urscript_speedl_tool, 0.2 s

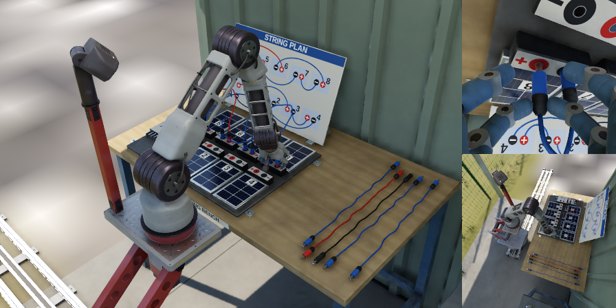R 105 1179 1597, 17 83 53, -94 -2 34, 43, tips 18 -29 147, 18 30 147, -18 15 145, -18 -13 144. Camera 1267, -3 58 81, 100 6 0

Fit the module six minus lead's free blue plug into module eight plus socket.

speedl(in_tool([0.005, -0.001, 0.007, 0.00, 0.00, 0.00]), a=5)
rq_move(168)
set_thumb([0.000, 0.000, 0.000])
set_index([0.000, 0.000, 0.000])
set_middle([0.000, 0.000, 0.000])
set_ring([0.000, 0.000, 0.000])
